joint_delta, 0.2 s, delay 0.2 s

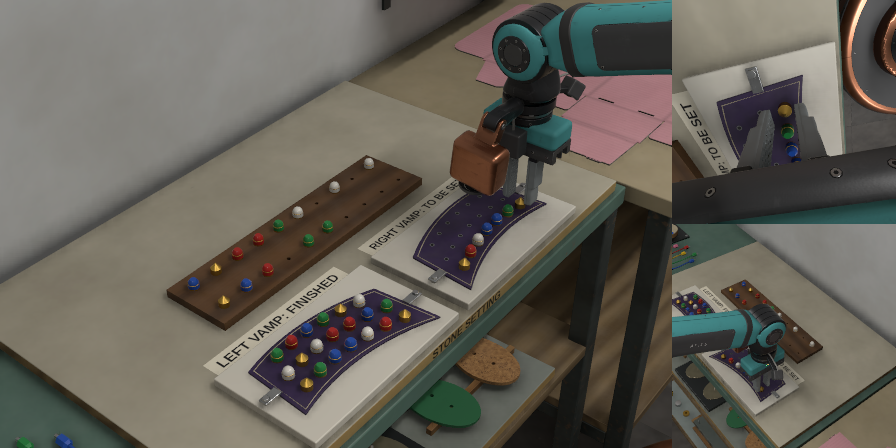R joints -15 -15 124 0 70 -95, 471 109 860, 0 0 -100, -94 -33 0, 23. Camera -405 901 1648, 70 -40 -59, -51 -86 -3

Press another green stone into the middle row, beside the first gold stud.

R425546445500507575503
